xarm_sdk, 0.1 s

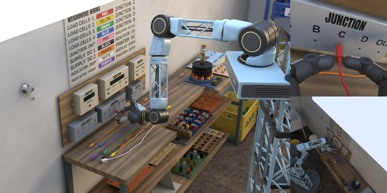R 697 -307 886, 78 -57 -26, -54 -82 21, 13, tips 0 -19 158, 30 121 160, 0 18 160, -30 124 157. Base. Camera 536 1766 2041, 1 -89 -45, -100 -1 1
arm.set_servo_cartesian([696.5, -307.0, 885.8, 141.3, -70.4, 3.9])
arm.set_gripper_position(74)
arm.move_thumb(0.0, -19.0, 157.6)
arm.move_index(30.3, 121.3, 160.0)
arm.move_middle(0.0, 17.6, 159.9)
arm.move_ring(-30.3, 124.3, 156.7)
base.move(0.0, 0.0, 0.0)

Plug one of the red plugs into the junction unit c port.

arm.set_servo_cartesian([696.4, -307.1, 885.8, 141.3, -70.4, 3.9])
arm.set_gripper_position(28)
arm.move_thumb(0.0, -14.0, 157.6)
arm.move_index(30.3, 124.5, 156.9)
arm.move_middle(0.0, 12.6, 159.9)
arm.move_ring(-30.3, 124.4, 156.6)
